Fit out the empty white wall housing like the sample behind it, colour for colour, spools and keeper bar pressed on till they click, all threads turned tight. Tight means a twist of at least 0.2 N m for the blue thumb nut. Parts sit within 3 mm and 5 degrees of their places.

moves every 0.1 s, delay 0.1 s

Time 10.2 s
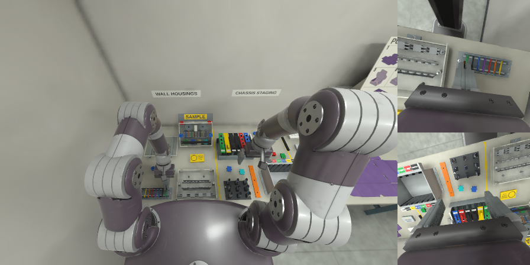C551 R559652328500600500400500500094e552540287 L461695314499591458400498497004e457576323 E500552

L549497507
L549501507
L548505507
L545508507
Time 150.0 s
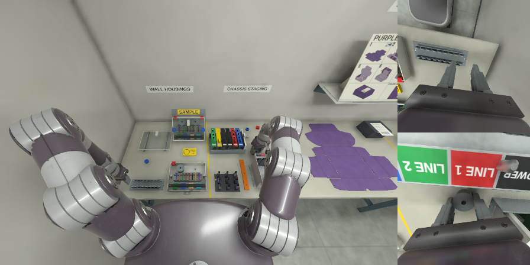C551 R593709376500600500404500473046e577600333 L405686317500600500400500499037e420563299 E500552

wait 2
R500493499
R500485499
R498472498
R494460497
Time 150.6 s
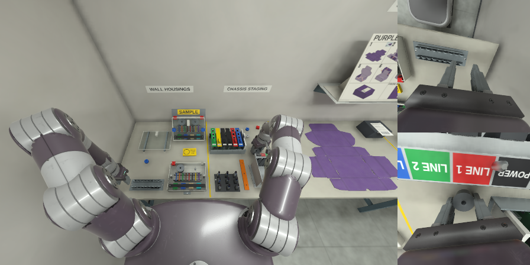C551 R593706376500600501404500473046e577598332 L405686317500600500400500499037e420563299 E500552

R487454495500501500500
R481453493
R475454492499502501500
R471458491499503501500
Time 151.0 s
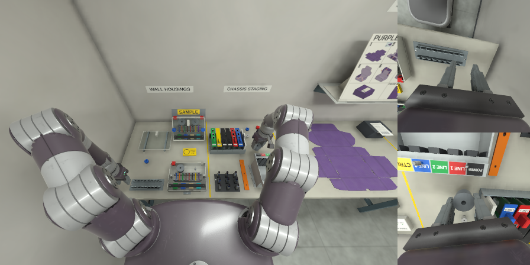C551 R588688374500600502403501474046e572581328 L405686317500600500400500499037e420563300 E500552

R464468488499503500500
R457479486500503500500
R453491485500503501500
R451500484499503501500
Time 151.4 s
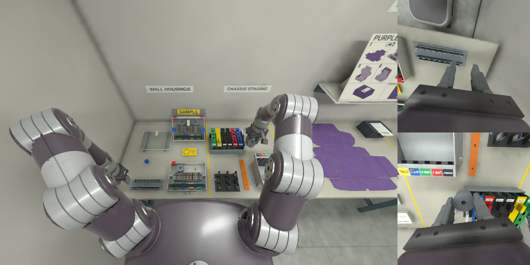C551 R572674369501600501402501479046e562567321 L405686317500600500400500499037e420563300 E500552

R451508484499504501500
R451513484500504501500
R452514484500504501500
R452514484500504501500
